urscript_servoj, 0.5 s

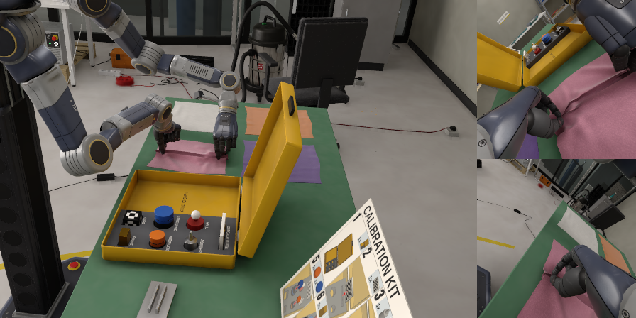R joints -3 28 -70 78 42 -52 -26, 297 181 17, 0 2 -100, 0 100 2, 0, tips 16 42 122, 17 56 124, 7 45 63, -10 43 56, -22 42 51. L joints 46 43 -72 61 81 -75 -88, 483 182 18, 0 -3 -100, 0 100 -3, 0, tips 15 -40 123, 17 -54 124, 7 -45 62, -10 -43 56, -22 -41 51. Torso joints 664. Base. Camera 630 -1131 771, -5 86 -50, 99 9 6
servoj([-0.0464, 0.4844, -1.2291, 1.3554, 0.7277, -0.9147, -0.4510]) # right
rq_move(255) # right
set_thumb([0.016, 0.042, 0.122]) # right
set_index([0.017, 0.056, 0.124]) # right
set_middle([0.007, 0.045, 0.063]) # right
set_ring([-0.010, 0.043, 0.056]) # right
set_little([-0.022, 0.042, 0.051]) # right
servoj([0.8102, 0.7558, -1.2594, 1.0567, 1.4075, -1.3102, -1.5334]) # left
rq_move(255) # left
set_thumb([0.015, -0.040, 0.123]) # left
set_index([0.017, -0.054, 0.124]) # left
set_middle([0.007, -0.045, 0.062]) # left
set_ring([-0.010, -0.043, 0.056]) # left
set_little([-0.022, -0.041, 0.051]) # left
set_torso([0.664])
set_base([0.000, 0.000, 0.0000])

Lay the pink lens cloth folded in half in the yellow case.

servoj([-0.0421, 0.4990, -1.2205, 1.4077, 0.7207, -0.9658, -0.4193]) # right
set_thumb([0.019, 0.069, 0.108]) # right
set_index([0.022, 0.028, 0.109]) # right
set_middle([0.006, 0.045, 0.063]) # right
set_little([-0.021, 0.041, 0.051]) # right
servoj([0.8326, 0.7820, -1.2768, 1.1133, 1.4223, -1.3299, -1.4849]) # left
set_thumb([0.020, -0.070, 0.107]) # left
set_index([0.023, -0.026, 0.108]) # left
set_ring([-0.011, -0.043, 0.056]) # left
set_little([-0.021, -0.041, 0.051]) # left
set_torso([0.662])
set_base([0.000, 0.000, -0.0003])
